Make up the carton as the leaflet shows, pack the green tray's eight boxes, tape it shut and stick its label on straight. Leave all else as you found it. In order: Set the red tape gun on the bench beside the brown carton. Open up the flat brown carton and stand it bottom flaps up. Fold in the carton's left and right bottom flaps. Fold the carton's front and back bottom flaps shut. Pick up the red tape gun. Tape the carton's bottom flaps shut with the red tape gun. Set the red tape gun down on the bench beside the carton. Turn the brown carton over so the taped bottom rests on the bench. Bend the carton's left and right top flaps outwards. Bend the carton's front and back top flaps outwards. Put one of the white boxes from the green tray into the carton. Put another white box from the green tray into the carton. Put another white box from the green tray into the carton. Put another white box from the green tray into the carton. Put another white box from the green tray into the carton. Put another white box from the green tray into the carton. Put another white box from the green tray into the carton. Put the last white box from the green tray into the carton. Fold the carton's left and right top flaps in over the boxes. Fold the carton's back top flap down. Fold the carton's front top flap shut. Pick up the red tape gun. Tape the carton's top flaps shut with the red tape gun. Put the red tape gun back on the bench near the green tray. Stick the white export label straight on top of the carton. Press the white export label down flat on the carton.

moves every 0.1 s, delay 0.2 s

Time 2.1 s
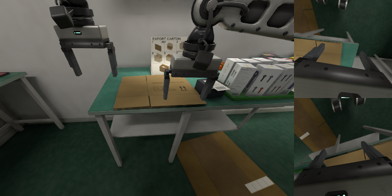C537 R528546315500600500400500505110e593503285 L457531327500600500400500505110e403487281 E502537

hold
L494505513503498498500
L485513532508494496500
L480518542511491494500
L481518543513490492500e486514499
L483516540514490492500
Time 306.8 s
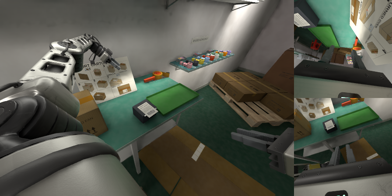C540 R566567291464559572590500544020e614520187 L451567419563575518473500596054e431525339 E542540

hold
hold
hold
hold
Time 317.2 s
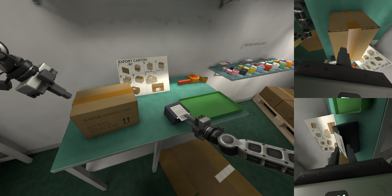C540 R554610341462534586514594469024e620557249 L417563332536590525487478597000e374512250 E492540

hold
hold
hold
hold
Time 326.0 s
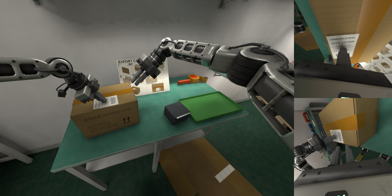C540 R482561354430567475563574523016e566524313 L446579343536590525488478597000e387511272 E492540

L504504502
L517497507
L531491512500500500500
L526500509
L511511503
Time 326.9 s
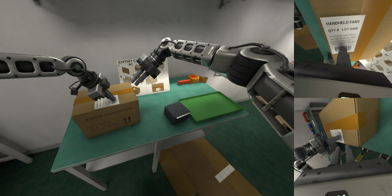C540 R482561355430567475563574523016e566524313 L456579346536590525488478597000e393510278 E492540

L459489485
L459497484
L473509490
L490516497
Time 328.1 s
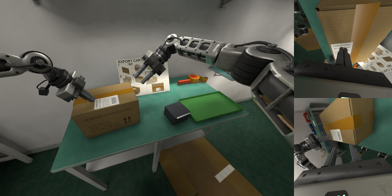C540 R490557357430567475563575522040e568523312 L434572338537590525488478597016e380511263 E492540

R528485511 L469484489
R518491506 L472485489
L475487490
L483491494
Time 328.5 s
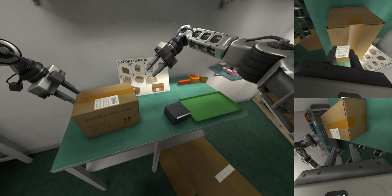C540 R503550362430567475563575522040e571520311 L421565333536590525488478597040e375511253 E492540

L491495497
hold
L499500500
hold
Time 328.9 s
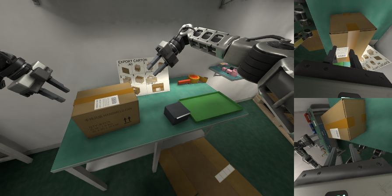C540 R503550362430567475563575522040e571520311 L414561331536590525488478597040e373513248 E492540

hold
hold
hold
hold
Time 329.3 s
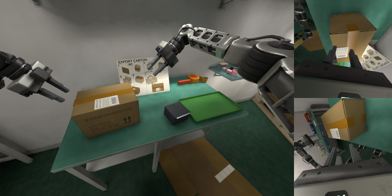C540 R503550362430567475563575522040e571520311 L414561331536590525488478597040e373513248 E492540

hold
hold
hold
hold
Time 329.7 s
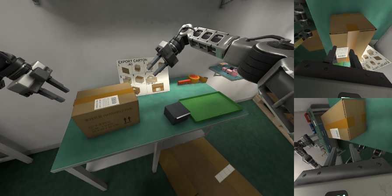C540 R503550362430567475563575522040e571520311 L414561331536590525488478597040e373513248 E492540

done
